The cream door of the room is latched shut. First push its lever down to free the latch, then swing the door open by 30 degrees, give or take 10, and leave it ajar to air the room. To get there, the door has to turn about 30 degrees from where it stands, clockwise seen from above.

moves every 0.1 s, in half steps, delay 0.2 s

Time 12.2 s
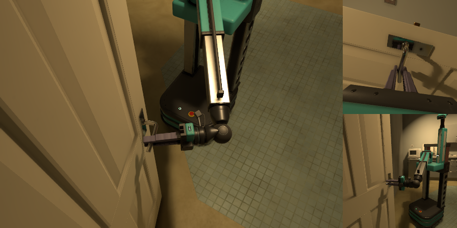C554 R474707370400501492501600508018e545701399

R534506482492502501500
R522508486
R514508486494500500500
hold
hold
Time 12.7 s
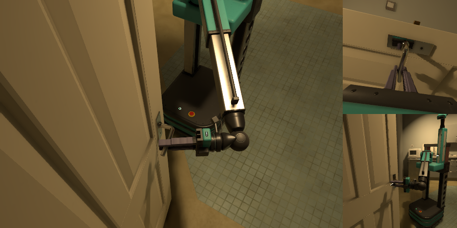C554 R485707367400501497501600506018e553701393

hold
R500508494496498499540
R504508494496498499540
R508508493496498499540
R509510495496498499540
R511510496496496499540
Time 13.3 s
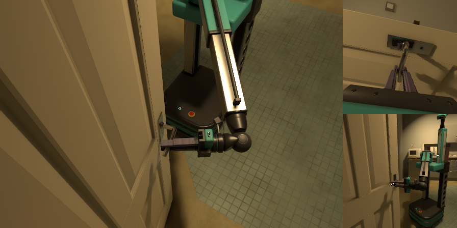C554 R486707366400501497501600504018e554701392

R516500498498496501540
R536498500500494500540
R557500499500490500540
R580500499500484500530
R596498500500482500500
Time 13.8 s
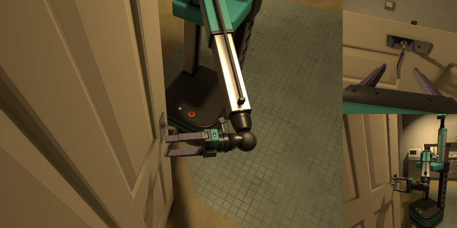C554 R494708366400501492501600503118e560702395

R595498498500482500500
R584500498500484500500
R561500499500488500500
R540500500500492500500
R521500499
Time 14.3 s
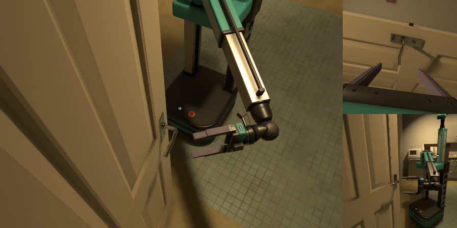C554 R515708365402501478500600503128e576701404

hold
hold
hold
hold
hold
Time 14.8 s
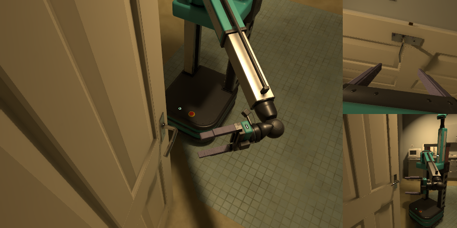C554 R519708365403501476500600503128e581701406

hold
hold
hold
hold
hold
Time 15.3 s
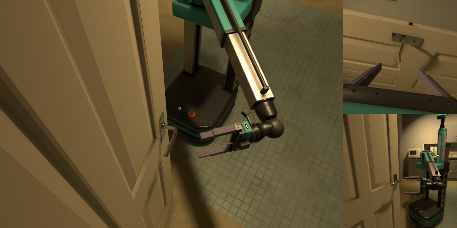C554 R519708365403501476500600503128e581701406

done
